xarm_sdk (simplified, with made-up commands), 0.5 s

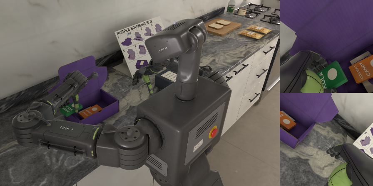R 410 -218 1045, 0 0 -100, 100 -3 0, 96, tips 15 -12 123, 21 106 124, 4 106 125, -12 107 122, -28 104 102. L 558 103 1022, 1 0 -100, -100 -4 -1, 50, tips 15 -13 124, 21 -78 126, 4 -79 125, -12 -79 122, -28 -75 109. Base. Camera -331 567 1759, 57 -59 -57, -72 -70 0
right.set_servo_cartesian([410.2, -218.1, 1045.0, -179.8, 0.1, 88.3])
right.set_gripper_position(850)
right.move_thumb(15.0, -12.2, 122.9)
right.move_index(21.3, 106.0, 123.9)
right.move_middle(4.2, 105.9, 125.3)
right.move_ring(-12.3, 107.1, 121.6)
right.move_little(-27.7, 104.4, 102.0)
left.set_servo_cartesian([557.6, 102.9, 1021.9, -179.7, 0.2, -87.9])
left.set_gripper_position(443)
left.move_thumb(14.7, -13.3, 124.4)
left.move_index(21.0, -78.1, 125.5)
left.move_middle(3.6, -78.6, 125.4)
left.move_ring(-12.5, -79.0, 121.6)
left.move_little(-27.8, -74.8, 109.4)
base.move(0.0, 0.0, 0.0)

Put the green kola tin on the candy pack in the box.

right.set_servo_cartesian([409.9, -219.3, 1044.8, -179.9, 0.1, 88.3])
right.move_index(21.3, 106.2, 123.8)
right.move_middle(4.2, 106.1, 125.2)
right.move_ring(-12.4, 106.7, 121.7)
right.move_little(-28.2, 104.7, 102.3)
left.set_servo_cartesian([559.7, 1.3, 996.5, -179.6, 0.1, -91.8])
left.set_gripper_position(314)
left.move_thumb(15.6, -31.3, 122.1)
left.move_index(20.8, -68.4, 124.4)
left.move_middle(3.8, -73.1, 124.3)
left.move_ring(-12.1, -76.4, 121.7)
left.move_little(-27.7, -75.5, 109.4)
